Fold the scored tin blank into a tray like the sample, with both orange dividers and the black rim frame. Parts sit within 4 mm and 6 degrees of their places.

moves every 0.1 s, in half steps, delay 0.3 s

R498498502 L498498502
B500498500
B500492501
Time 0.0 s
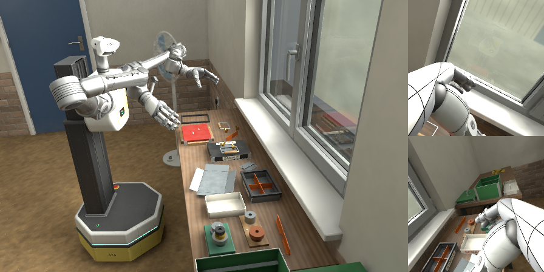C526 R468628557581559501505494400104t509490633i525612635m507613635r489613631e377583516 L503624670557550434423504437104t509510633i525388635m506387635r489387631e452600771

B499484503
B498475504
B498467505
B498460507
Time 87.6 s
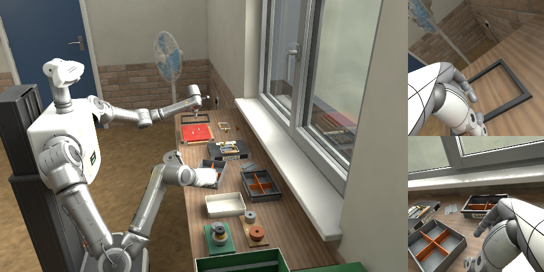C526 R497679516492571570599500512024t514522634i516579635m507547580r489544571e425694423 L481695721500600503514503401009t517468622i518431623m507453580r489456571e405673665

L498496498
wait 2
L500496498
hold
L498500496
L498512496
L498528498500498500500
L496536498
L496538496502498500500
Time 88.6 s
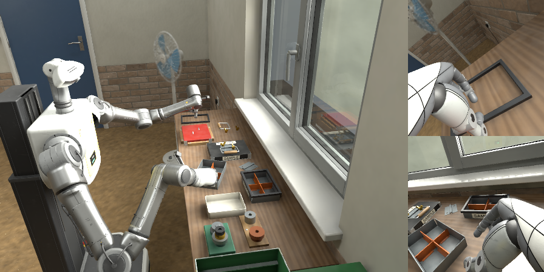C526 R497679516492571570599500512024t514522634i516579635m507547580r489544571e425694423 L481695720500600503514503401009t517468622i518431623m507453580r489456571e405673665

L498534496
L496530496
L496516498
hold
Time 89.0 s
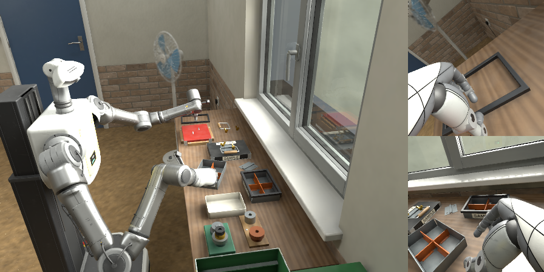C526 R497679516492571570599500512024t514522634i516579635m507547580r489544571e425694423 L480702720499600503515503401009t517468622i518431623m507453580r489456571e404677664

Lt500499500i500502500m500500499
Lt500496499i500505498m500500497r500500498
Lt500491498i501509497m500500496r500500497
Lt501484495i503515493r500500497
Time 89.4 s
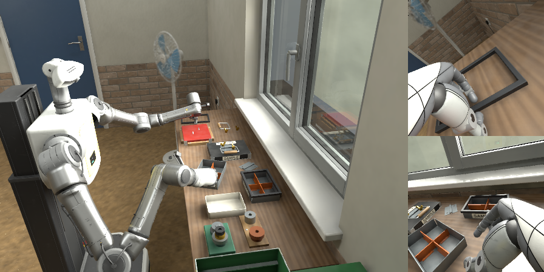C526 R497679516492570570599500512024t514522634i516579635m507547580r489544571e425694423 L480706720500600504515504401009t517467621i518431623m507453580r489456571e403678663

Lt502480493i504518491m500500497r500500497
Lt501482494i503516492m500500497r500500497
Lt501481494i503517492m500500497r500500497
L498490500t501481493m500500497r500500497
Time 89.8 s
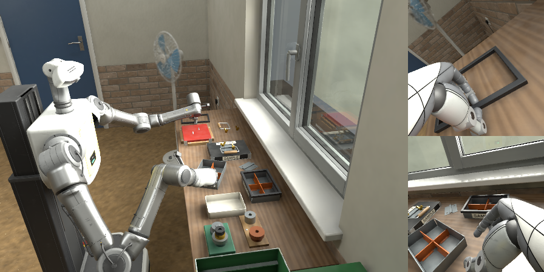C526 R497679516492570570599500512024t514522634i516579635m507547580r489544571e425694423 L480706720500600504515504401000t518461620i519439620m507453576r489456568e403678663

L498478500t502480492i503519490m500500497r500499497
L500456498t502480491i503520488m500500497r500499497
L500438498t502479491m500500497r500499497
L498436498t502479491m500499497
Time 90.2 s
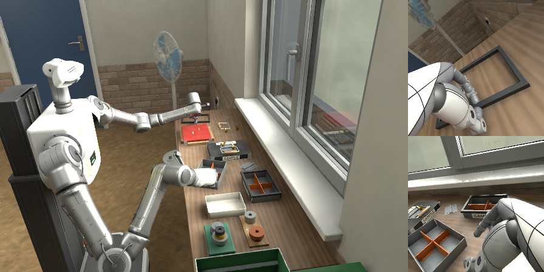C526 R497679516492571570599500512024t514522634i516579635m507547580r489544571e425694423 L480705720499600504515504401000t518459621i521439622m507453573r489456564e403678663

L498446498t502479490r500499498e511474511
L498468498t502479490r499498499
Lt502479490m500499499
Lt502479490
